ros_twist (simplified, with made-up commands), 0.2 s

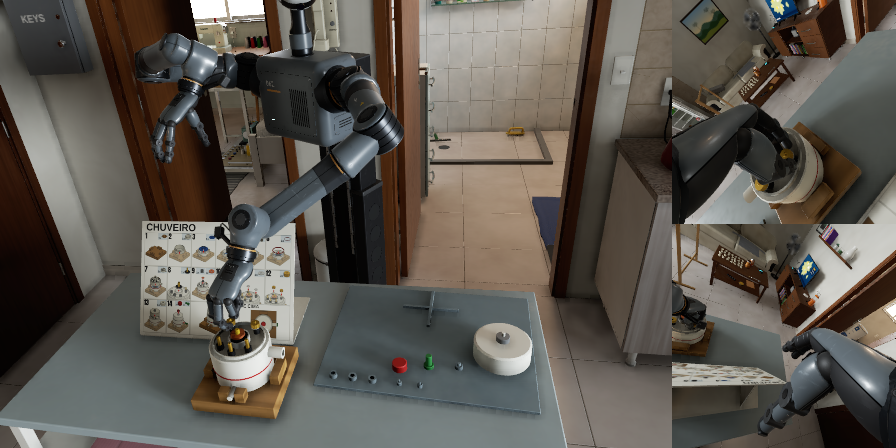R 504 25 1291, 0 0 -100, 100 0 0, 96, tips 17 -13 122, 29 106 123, 6 107 125, -18 107 121. L 658 312 999, -1 -1 -100, -97 -26 1, 15, tips 17 -31 123, 25 -61 124, 6 -62 124, -14 -43 56. Camera 1138 1143 1717, -63 -62 -48, -67 74 -8

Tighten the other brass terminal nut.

right_twist: {linear: {x: 0.000, y: 0.000, z: 0.000}, angular: {x: 0.00, y: 0.00, z: 0.00}}
right_gripper: {position: 0.096}
right_thumb: {thumb_x: 0.000, thumb_y: 0.000, thumb_z: 0.000}
right_index: {index_x: 0.000, index_y: 0.000, index_z: 0.000}
right_middle: {middle_x: 0.000, middle_y: 0.000, middle_z: 0.000}
right_ring: {ring_x: 0.000, ring_y: 0.000, ring_z: 0.000}
left_twist: {linear: {x: 0.008, y: 0.006, z: 0.001}, angular: {x: 0.01, y: -0.01, z: 2.11}}
left_gripper: {position: 0.016}
left_thumb: {thumb_x: 0.000, thumb_y: 0.000, thumb_z: 0.000}
left_index: {index_x: 0.000, index_y: 0.000, index_z: 0.000}
left_middle: {middle_x: 0.000, middle_y: 0.000, middle_z: 0.000}
left_ring: {ring_x: 0.000, ring_y: 0.000, ring_z: 0.000}
